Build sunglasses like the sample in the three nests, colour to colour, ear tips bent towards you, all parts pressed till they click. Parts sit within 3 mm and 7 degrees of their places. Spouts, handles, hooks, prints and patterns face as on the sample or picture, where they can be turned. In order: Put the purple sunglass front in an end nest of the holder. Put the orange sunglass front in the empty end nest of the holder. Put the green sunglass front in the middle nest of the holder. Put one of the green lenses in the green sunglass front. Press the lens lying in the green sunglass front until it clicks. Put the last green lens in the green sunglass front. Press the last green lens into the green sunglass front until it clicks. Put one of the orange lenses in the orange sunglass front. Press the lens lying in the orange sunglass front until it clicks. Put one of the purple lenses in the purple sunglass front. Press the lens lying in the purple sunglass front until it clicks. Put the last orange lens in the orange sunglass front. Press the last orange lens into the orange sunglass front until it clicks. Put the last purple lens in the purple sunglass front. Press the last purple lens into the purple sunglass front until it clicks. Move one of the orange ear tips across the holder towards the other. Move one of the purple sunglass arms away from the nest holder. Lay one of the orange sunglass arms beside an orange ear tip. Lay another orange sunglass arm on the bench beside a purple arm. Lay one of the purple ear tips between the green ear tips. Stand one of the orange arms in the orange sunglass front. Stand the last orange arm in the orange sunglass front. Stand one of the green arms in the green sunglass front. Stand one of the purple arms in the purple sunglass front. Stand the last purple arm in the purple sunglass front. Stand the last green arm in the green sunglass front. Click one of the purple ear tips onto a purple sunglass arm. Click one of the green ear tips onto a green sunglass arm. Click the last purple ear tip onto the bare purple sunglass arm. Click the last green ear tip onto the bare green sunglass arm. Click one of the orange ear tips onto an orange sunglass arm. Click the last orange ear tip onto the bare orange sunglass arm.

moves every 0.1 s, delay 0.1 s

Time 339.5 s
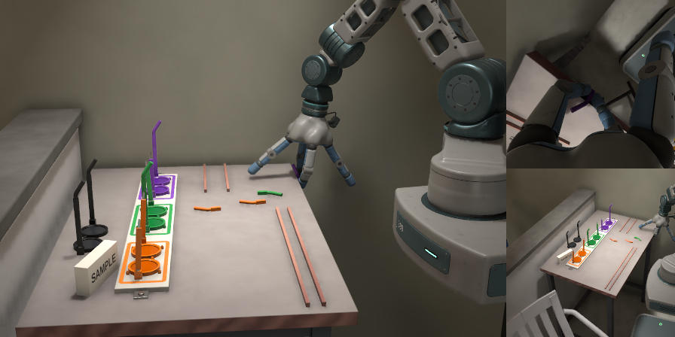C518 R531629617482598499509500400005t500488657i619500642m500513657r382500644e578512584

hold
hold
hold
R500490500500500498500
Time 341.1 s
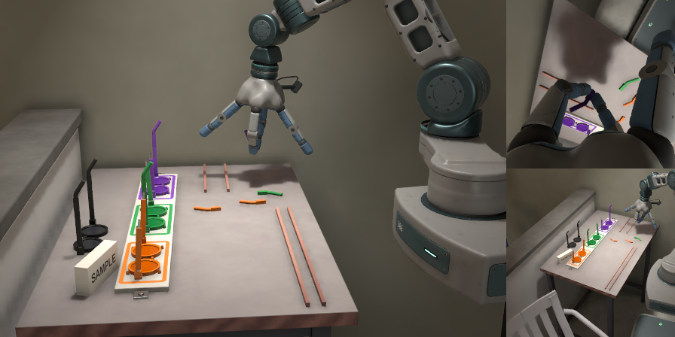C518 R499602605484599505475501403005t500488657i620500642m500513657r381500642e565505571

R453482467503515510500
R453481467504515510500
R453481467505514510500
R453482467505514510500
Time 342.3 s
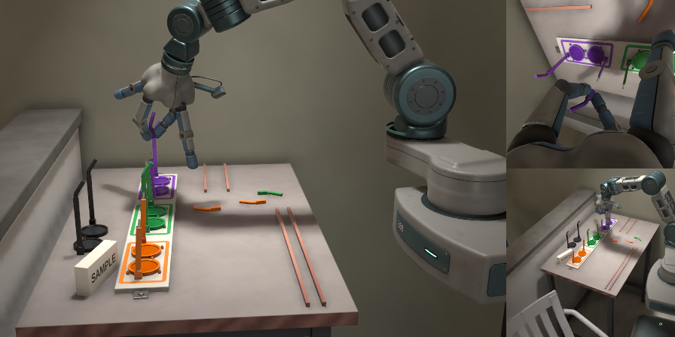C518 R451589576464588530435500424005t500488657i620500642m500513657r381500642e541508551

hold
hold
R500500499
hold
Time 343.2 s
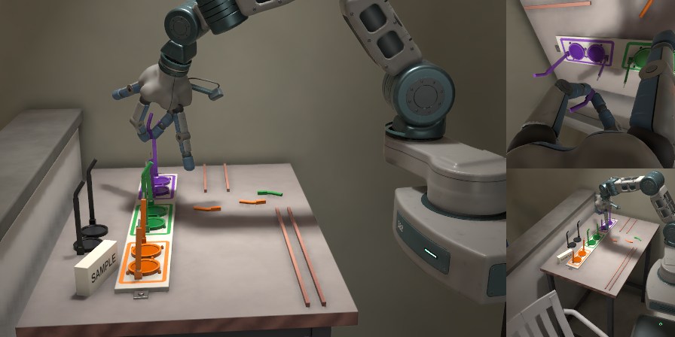C518 R450589577465588533431500427005t500488657i620500642m500513657r381500642e539509549

R499504498504528502500i497500502m500495498r502500501
R499505499505532502500i495500504
R498505498506533502500t500503498i496500503r502500501
R498505498506530501500i495500503r506500504
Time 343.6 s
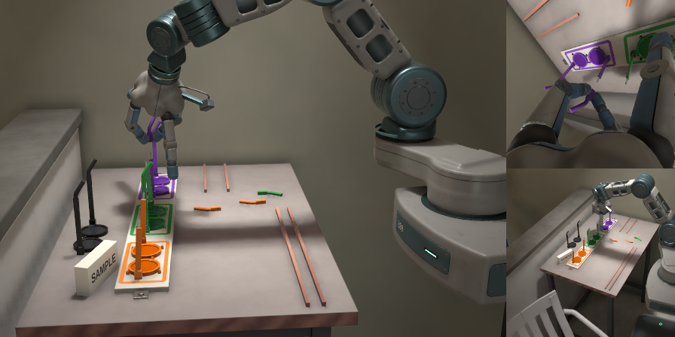C518 R450591576479585549409501459004t500488657i616500645m500512658r383500644e526514540

R499505498505525500500i497500502
R500506499503516500500i496500503
R500507500502508500500i497500502r504500503
R501505501
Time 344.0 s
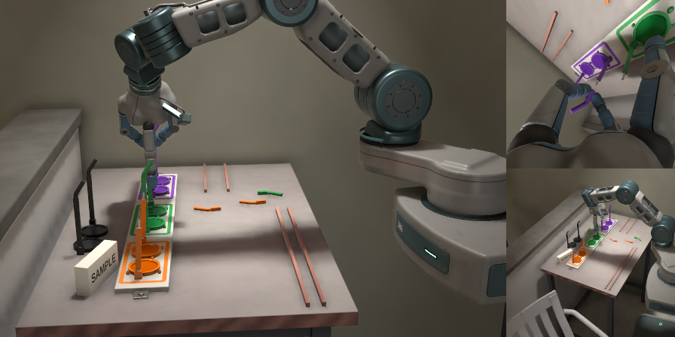C518 R450593576495582557401502489004t500489657i612500648m500512658r388500647e515520533

R499503500501501500500
Ri501500500r499500500
R500500500
hold
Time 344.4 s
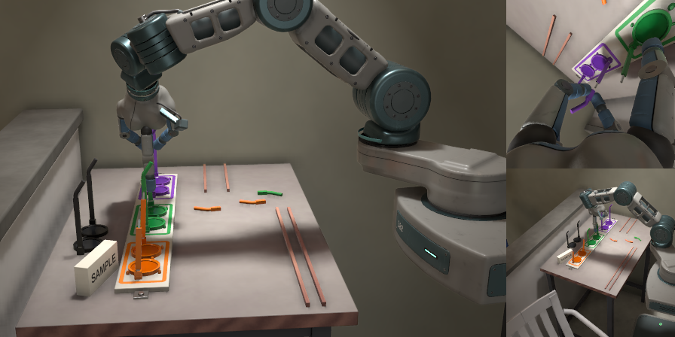C518 R450594576496581558400502491004t500489657i611500649m500512658r389500649e514520533

Ri503500497r498500498
Ri505500496r497500497
hold
Rt500502499i498500501r501500501
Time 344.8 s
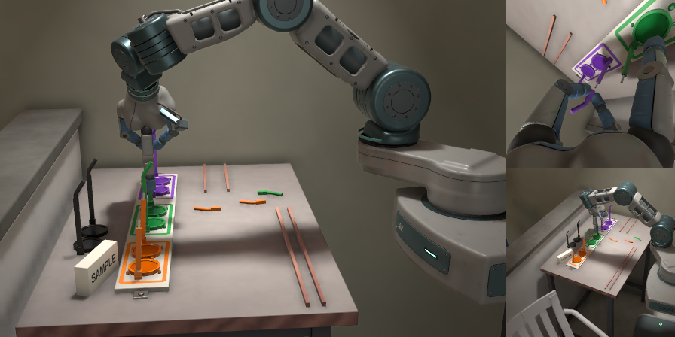C518 R450594576496581558400502491004t500489657i614500646m500512658r387500647e514520533

hold
hold
R499501500498500501500
R499502500496500503500r499500499
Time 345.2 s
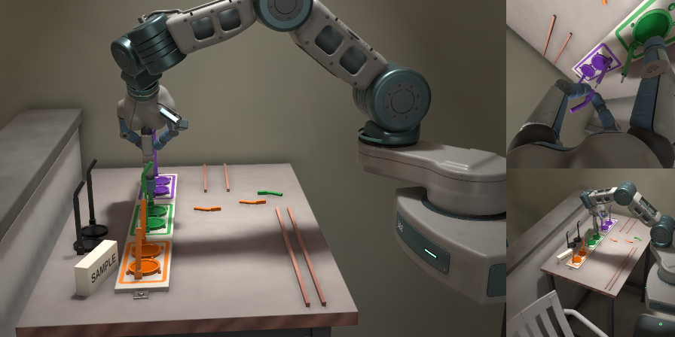C518 R450594576496581558400502491005t500488657i611500648m500512657r388500648e514520533

R499502501496500503500
R500502500
R500503499r501500500
R500504499
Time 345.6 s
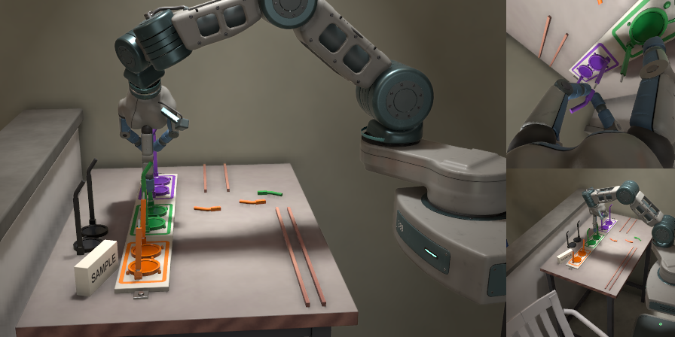C518 R450595576493584555400498491005t500488657i611500648m500512657r387500647e516519535

R500505501
R500506500
R500504500
hold
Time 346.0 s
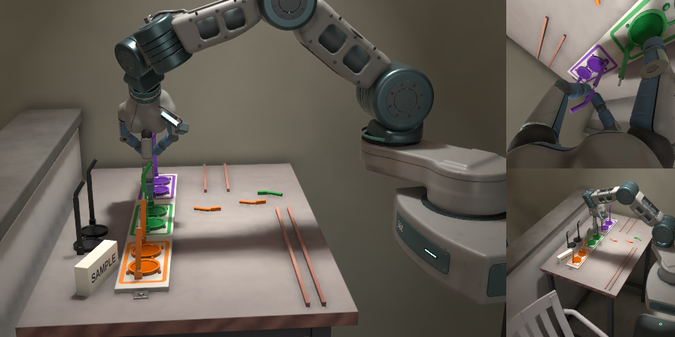C518 R450597576493584555400498491004t500488657i611500648m500512657r389500648e516520535

hold
hold
R500501501498499499500t500504498m500493496
R499501501497498498500t500507497i498500502m500489494r503500502
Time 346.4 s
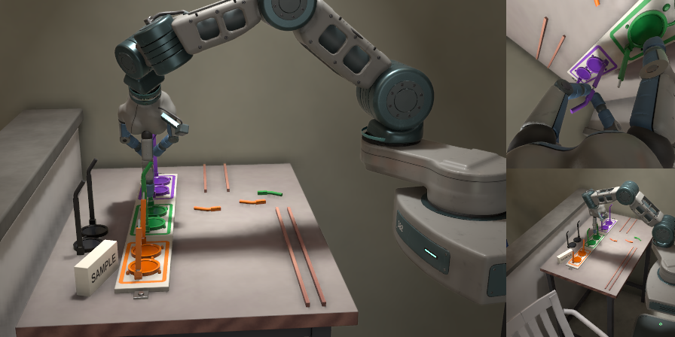C518 R450597576494584554400499490004t500488657i611500648m500512657r389500648e516520536

Rt500509496i494500504m500486492r505500503
R499500500i493500504r506500504
R500500500r506500504
Ri494500503r506500503
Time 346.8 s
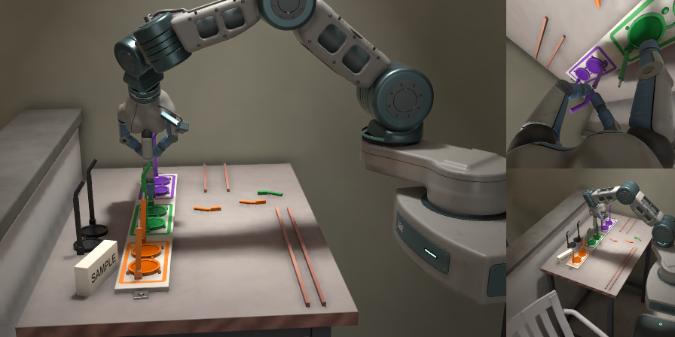C518 R450598576494585552401500489003t500489657i605500652m500511657r394500651e516520536

Ri493500503r507500504
R500502500
R500505500i496500502r505500503e500507502
R500508500e499507502
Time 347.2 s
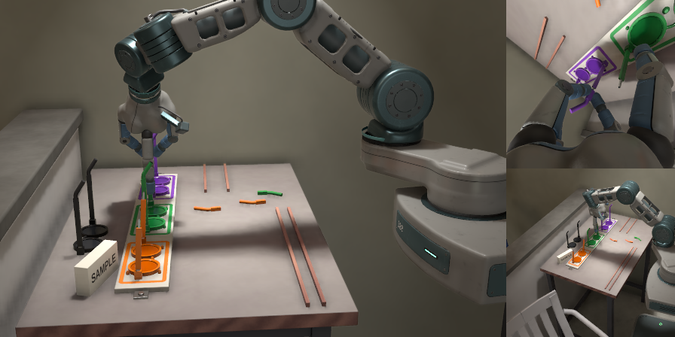C518 R450598576494585552401500489003t500489657i599500655m500511657r401500655e516521537

R500509500t500509495i499500501m500485491
R500509500499500500500t500508495i499500501m500486492
R500510500t500509495m500485492
R500511500t500511494m500482490
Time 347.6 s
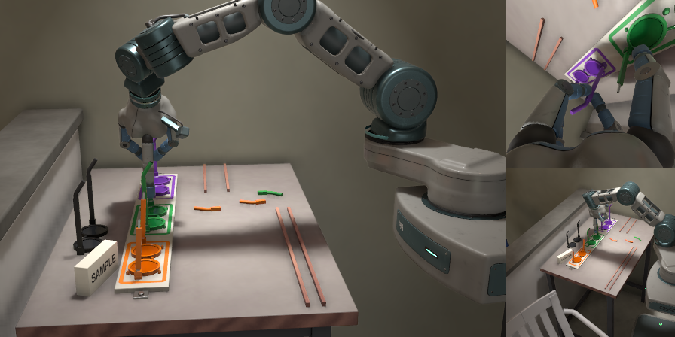C518 R450600577493585552401499489002t500489656i598500656m500511656r403500656e516522537

Rt500513493m500480488
Rt500515491m500477485
Rt500517490m500474483
Rt500518489m500472481
Rt500515491m500477485
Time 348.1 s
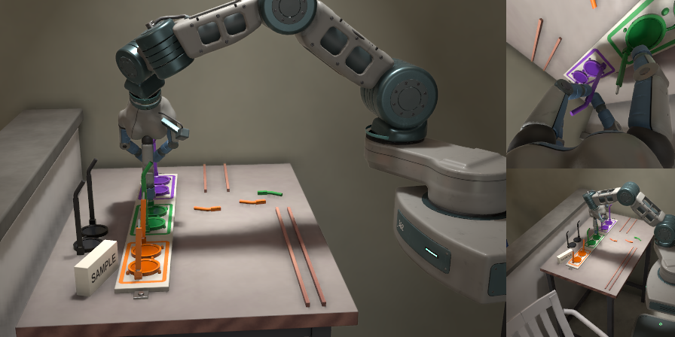C518 R450601576493585552401499489001t500490656i597500656m500510656r403500656e516522537

R500507501t500506497m500491495
R500505501t500499500m500501500
R500503501t500497500m500503500
R501501501500500499500t500495500m500504500
R500498501
